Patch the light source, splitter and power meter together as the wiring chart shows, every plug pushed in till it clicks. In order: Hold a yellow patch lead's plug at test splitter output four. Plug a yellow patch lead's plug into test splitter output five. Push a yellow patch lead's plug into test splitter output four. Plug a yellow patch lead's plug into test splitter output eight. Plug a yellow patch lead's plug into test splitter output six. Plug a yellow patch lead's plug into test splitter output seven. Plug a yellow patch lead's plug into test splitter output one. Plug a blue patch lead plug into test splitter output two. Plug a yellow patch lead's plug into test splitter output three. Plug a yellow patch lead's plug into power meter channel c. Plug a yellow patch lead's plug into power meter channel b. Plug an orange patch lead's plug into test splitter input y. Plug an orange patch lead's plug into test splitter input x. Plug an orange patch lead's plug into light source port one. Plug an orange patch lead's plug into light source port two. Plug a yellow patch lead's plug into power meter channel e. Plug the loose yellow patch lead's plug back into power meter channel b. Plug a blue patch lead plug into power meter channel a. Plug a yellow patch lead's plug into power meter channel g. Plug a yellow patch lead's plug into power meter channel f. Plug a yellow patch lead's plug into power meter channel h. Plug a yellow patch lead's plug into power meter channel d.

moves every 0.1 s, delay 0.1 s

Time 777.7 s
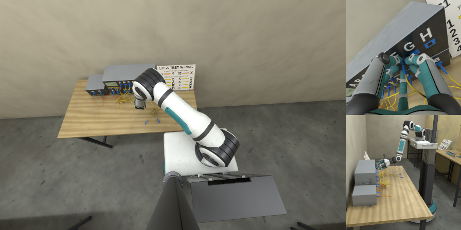C565 R431700415491532594500595468029t500481645i518496645m514520649r486519649l479496646e474589325

Rt500493504m504505499r497505499
Rt500501504m504505499r496505499
Rt500507502m504505499r496505499
Rt500508501m504505499r496505499
Rt500507501m504505499r496506499
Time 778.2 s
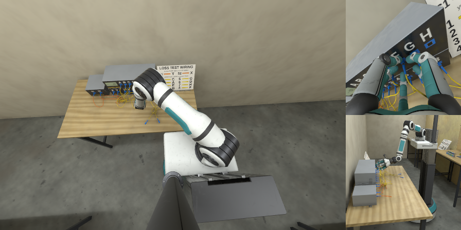C565 R431699415491532594500595468039t500484647i521495645m520527648r481526647l478496647e473589326

Rt500501502
R502496496t500494502m502502499
R503489485t500491500
R503482474t500491500
R503478469t500496499i500499501l500499500
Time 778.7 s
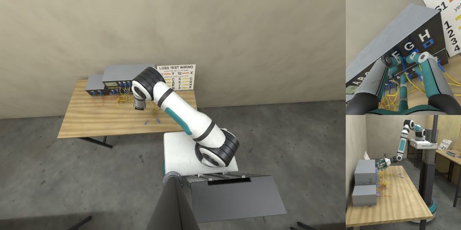C565 R432697411491532594500595467047t500482648i521495645m523531647r478531647l478496647e474587324

R503479470t500500499l501498500
R503480471t500502499i500499501
R504482470499500500500t500502499i500499501l500498500
R504489468494500499500l500499500
R503495466490500499500
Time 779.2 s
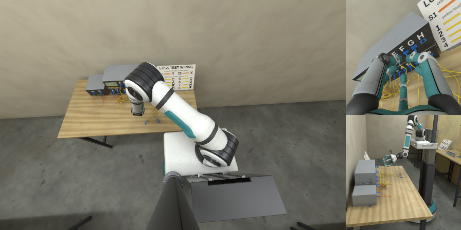C565 R433687395491534594500594466048t500481647i521493646m523531646r478531647l479494647e473573315

R503497466489501499500
R503498466489501499500
R503498466488500499500
R503498470489500500500
R502499483494500500500
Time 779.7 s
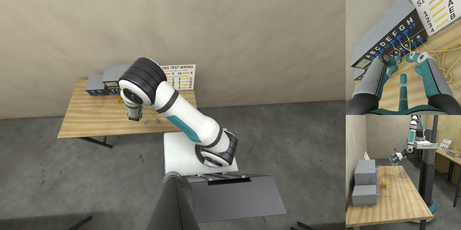C565 R434687377492553584502585447048t500482647i521493647m523531646r478531647l479493647e476561305

hold
R501500500
hold
hold
R506492495499504502500t500495500i511496504m502504499r497504499l489496504
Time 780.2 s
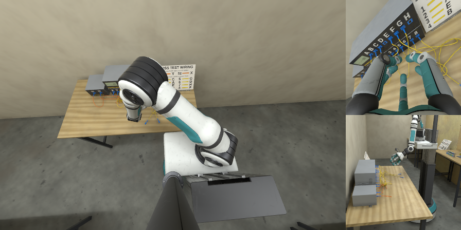C565 R434687374492556583502583444048t500482647i521493647m523531646r478531647l479493647e477559303

R511487491497509505500t500479495i573476496m500501495r499501495l427476496
R514489487495516509500t500483491i589471481m498498491r501497491l411471482
R516497486493522512500t500493488m496494489r504494489
R515505486492525512500t500504490m495493491r505493491
R514510488492526512500t500508495m494492495r506492495
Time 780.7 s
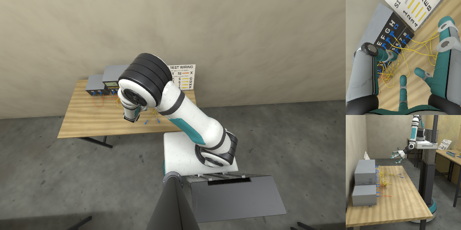C565 R440684368505562578474576441052t500466636i606465634m520528636r480528636l393465634e479554300

R513513489492526511500t500506498m494491498r506491498
R512514490492526511500m497495499r504495499
R511514491493526511500t500503500m497496500r503496500
R512514491493526510500t500505500m497496500r503496500
R512513491493526510500t500506500l499500499
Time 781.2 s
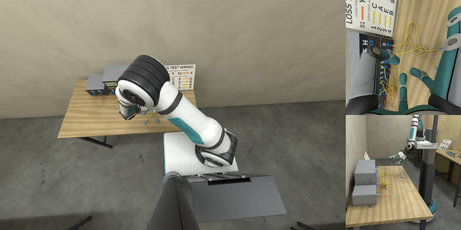C565 R447692362525575561432558455032t500475633i612463629m514519633r486519633l388464630e478556301

R511513491493526510500t500504498i500500501m498498498r502497498l501500501
R511513491493526510500t500501500i501500500m499499500r501499500l500500499
R511512492494526509500t500501499i500500501m499499499r501499499
R511512492494527509500t500503498i497501503m498497498r502497498l502500502
R511513493494527508500t500501500i499500500m500499500r500499500l498499498
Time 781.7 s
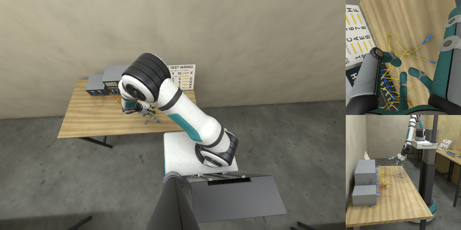C565 R453700357534587536409540490023t500480632i613463629m511516632r489515632l390464632e478559306

R510514494494527508500t500500501m501501501r499501501l496499496
R510514494494527507500i501500499l497499497
R509514494494528507500
R509514494494528507500i502499498
R508515495494527506500i504499496
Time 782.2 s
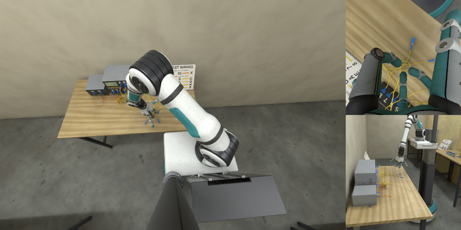C565 R457709353533594508411529535023t500480632i610464632m512516632r488516632l387463629e480563314

R507515496494527506500
R507515496494528505500
R507515496494528505500
R507516496494528504500
R506516496495526503500
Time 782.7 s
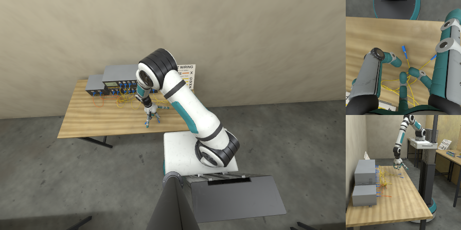C565 R460717350521596483438527573023t500480632i611464631m512516632r488516632l387463629e484568324

R506517496496519502500
R506517496497510501500
R504511497498504500500
hold
hold
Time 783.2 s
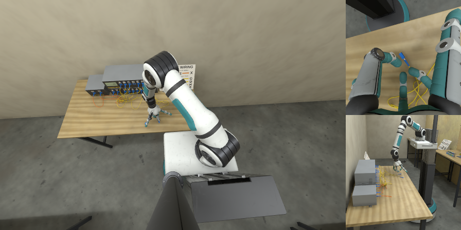C565 R462725348514595472457531585023t500480632i611464631m512516632r488516632l387463629e485575330

hold
R502508499
R502517499
R503520499
R502519499
R502515499
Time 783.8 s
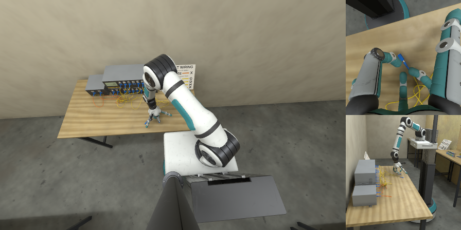C565 R463731348515595472457531585023t500480632i611464631m512516632r488516632l387463629e484580332

R501510498
R501504499
hold
hold
Rt500501500i502499498m499500501r501500500
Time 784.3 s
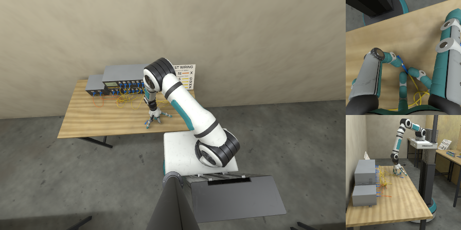C565 R462736348514595473457531585023t500480632i611464631m512515632r488515632l387463629e483584333

Rt500505501m497497501r503497501
hold
Rt500505500m497497500r503497500
Rt500502498m498499499r502499499l501501501
Rt500504497i499500501m497497498r503497498l505502505
Rt500501500i502499498m499499500r501499500l499500500
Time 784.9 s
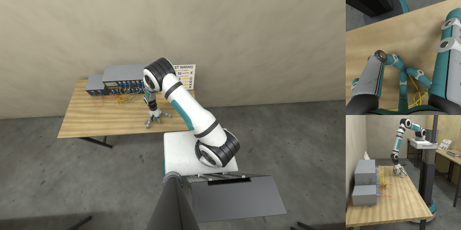C565 R463736348514595473457531585013t500486632i611464631m509512632r491512632l387463629e483584333

Rt500499502m499499501
Rm499500501r501500501l498499498
Rt500499501i501500499
hold
hold
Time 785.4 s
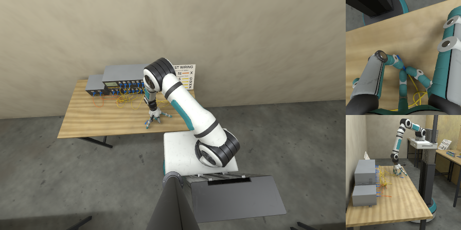C565 R463736348514595473457531585011t500487633i612463630m508511633r492511633l387463629e483584333

R501496498
R501490498i502499498
R501473499m498500500r502500500
R501461499
R502472499m498500499r502500499
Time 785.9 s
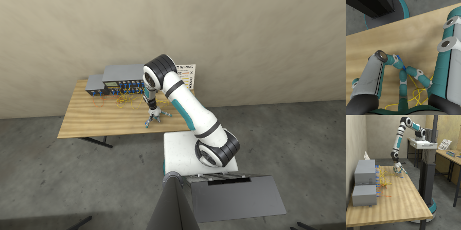C565 R463729348514595473457531585011t500487633i613463629m508511634r492511634l387463629e484580332

R502490499
hold
hold
hold
Rm498500498r502500498
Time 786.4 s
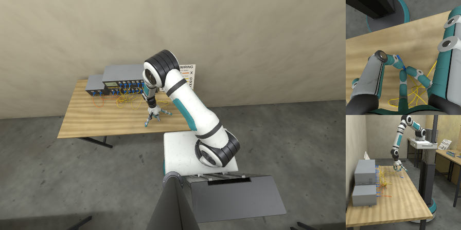C565 R463724348514595472457531585011t500487633i613463629m508511633r492511633l387463629e486574330

Ri504499496l496499496
Ri493502506l507502506
Ri488504510l512504510
Ri488504510r502500499l512504510
Ri487504509l513504509
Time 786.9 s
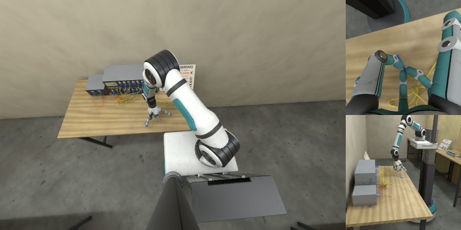C565 R463724348514595472457531585012t500487633i606465635m508511632r492511632l394466635e486574330

Ri487505508l513504508
Ri486505508m498499499l514505508
Ri486505507l514505507
Ri486504506l514505506
Ri485505505l515505505
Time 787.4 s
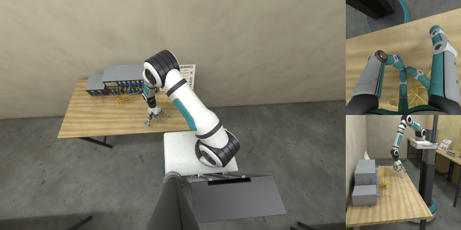C565 R463724348514595472457531585012t500487633i586472647m508511633r492511633l414472647e486574330

Ri485505505l515505505
hold
hold
Ri505498497l495498497
Ri485505502l515505502
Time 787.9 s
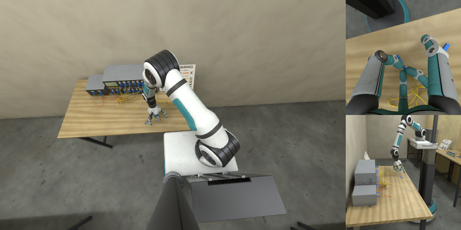C565 R463724348514595472457531585012t500487633i570477652m508511633r492511633l430478653e486574330

Ri485505502l515505502
Ri485505502l515505502
Ri485505500l515505500
Ri485505500l515505500
Ri485505499l515505499
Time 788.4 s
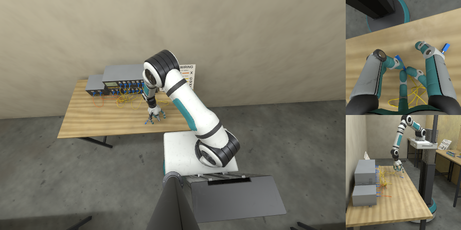C565 R463724348514595472457531585011t500487632i551484654m508511633r492511633l449484654e486574330

Ri485505498l515505498
hold
hold
Ri486504496l513504496
Rl514504496
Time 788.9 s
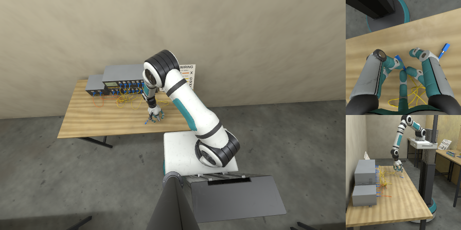C565 R463724348514595472457531585011t500487632i534489652m508511633r492511633l467489652e486574330

Ri488504497l512504496
Ri490503497l510503497
hold
hold
hold
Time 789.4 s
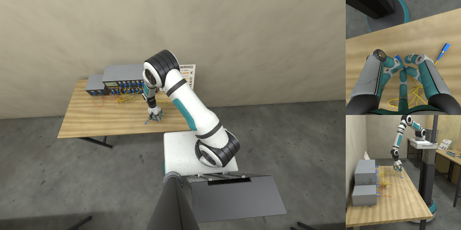C565 R463724348514595472457531585011t500487632i517494647m508511633r492511633l483494647e486574330

hold
hold
Rt500499507i494502500l506502500
Rt500503505
Rt500504504i494502499l506502499
Rt500499505i495502500l505502500
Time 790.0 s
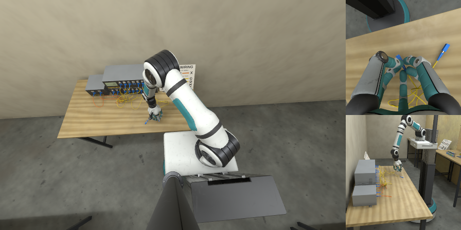C565 R463724348514595472457531585011t500488638i512496647m508511633r492512633l489496647e486574330

Rt500492508
Rt500483510i494502499l506502499
Rt500488505i497501498l503501498
Rt500494501i495501497l505501497
Rt500500499i494501496l505500497
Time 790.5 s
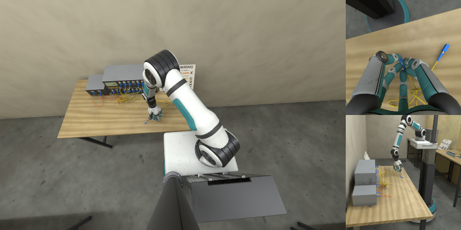C565 R463724348514595472457531585020t500475648i510497648m508512633r492512633l490497648e486574330

Ri492501495l507500496
Ri491502494l508500495
Ri489502494l510500494
Ri488503492m504505499r496505499l511502493
Ri487503492m504506501r496506501l513503492
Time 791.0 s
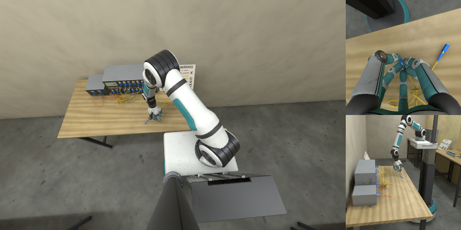C565 R463724348514595472457531585020t500475647i509497647m509512633r491512633l491497647e486574330

Rm507510506r493510506
Rm505507505r495507505l513501493
Rm503504504r497503504
Rm501502503r499501503
Rm501501503r499501503
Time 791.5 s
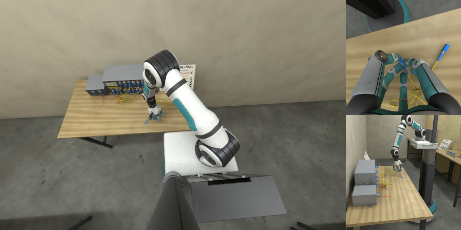C565 R463724348514595472457531585036t500475647i509498646m515521638r484521638l491498647e486574330

hold
hold
hold
Rt500509500m500500501r500500501
hold
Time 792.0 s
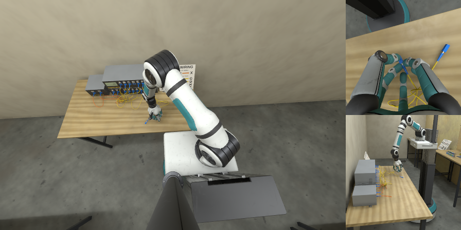C565 R463724348514595472457531585037t500475647i509498646m516522640r484522640l491498647e486574330

hold
Rt500506498
Rt500506497
Rt500507497
hold
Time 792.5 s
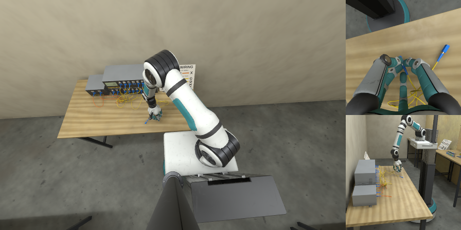C565 R463724348514595472457531585031t500485646i509499646m516522641r484522641l491499646e486574330

hold
hold
R500491503502495501500
R499483507504490501500
R498480508506482500500
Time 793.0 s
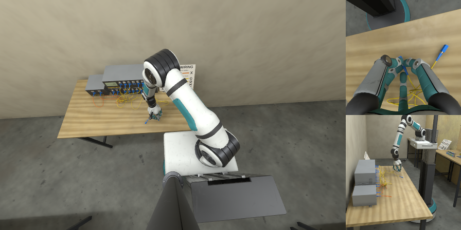C565 R463722349515596475452529583030t500487646i509500646m516522641r484522641l491500646e486573329

R498480507507475498500
R498481508507472497500
R499482509507472497500
R498483511507472497500
R497484512508472497500
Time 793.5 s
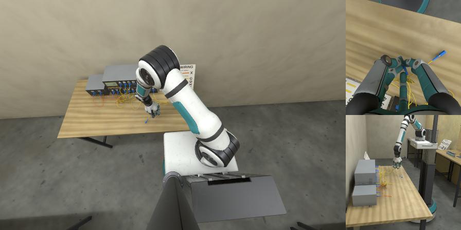C565 R462712355525597497420523555030t500487646i509500646m516522641r484522641l491500646e485565322

R497486514507472496500
R497487516507472495500
R497489517507473494500
R497491518507473494500
R496491520506472493500
